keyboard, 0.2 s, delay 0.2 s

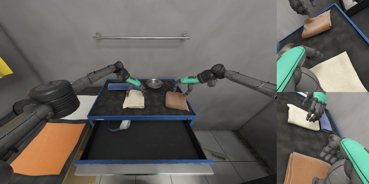R 268 369 473, -15 98 8, -83 -17 52, 49, tips 15 15 124, 21 79 125, 4 79 125, -12 80 121, -28 82 109. L -19 408 495, 1 100 -8, -99 0 -11, 96, tips 15 10 123, 21 -103 125, 4 -103 125, -13 -104 122, -28 -102 103. Base. Head 0 36. Camera 580, 0 61 79, 100 0 0

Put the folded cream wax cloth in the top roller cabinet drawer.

R> a2 f4 w3 k3 q6 l3 x1 L> f2
